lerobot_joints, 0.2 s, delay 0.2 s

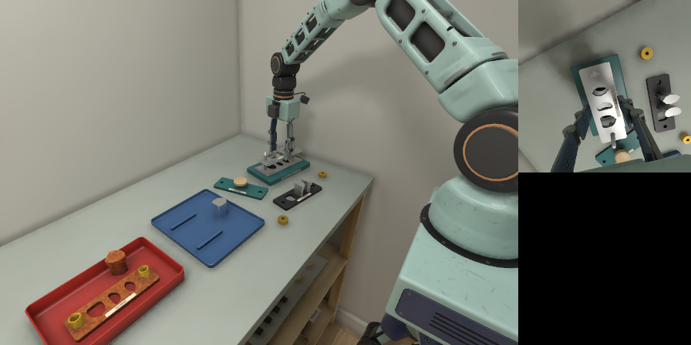R joints 29 52 4 77 -4 52 76, 563 -267 78, 0 1 -100, -98 19 1, 57. Torso joints 432. Base. Camera 98 471 514, 51 -68 -52, -80 -61 1
{"j1.pos": 29.4, "j2.pos": 51.9, "j3.pos": 4.1, "j4.pos": 77.1, "j5.pos": -3.5, "j6.pos": 51.6, "j7.pos": 76.4, "grip.pos": 41, "t1.pos": 432.0, "forward.pos": 0.0, "left.pos": 0.0, "turn_left.pos": 0.0}

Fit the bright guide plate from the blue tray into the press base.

{"j1.pos": 29.1, "j2.pos": 54.6, "j3.pos": 3.7, "j4.pos": 76.8, "j5.pos": -3.5, "j6.pos": 49.3, "j7.pos": 76.3, "grip.pos": 35, "t1.pos": 432.1, "forward.pos": -0.1, "left.pos": -0.2, "turn_left.pos": 0.0}
